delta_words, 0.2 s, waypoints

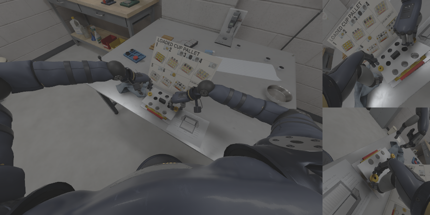R 89 556 328, 0 100 1, -97 0 26, 22, tips 14 28 124, 24 66 125, 6 65 125, -10 40 60, -21 40 54. L -91 477 399, 0 100 0, -71 0 -71, 37, tips 15 -21 124, 24 -73 126, 6 -73 125, -10 -40 66, -21 -39 60. Base. Camera 1357, 0 86 51, 100 0 0

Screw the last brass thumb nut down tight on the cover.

R left 1 cw 24 close 15t502512497i499497499m500495498r500501499l500501498 L left 1 close 1t500500500i500500500m499500500r500500499l500500500 B500500500
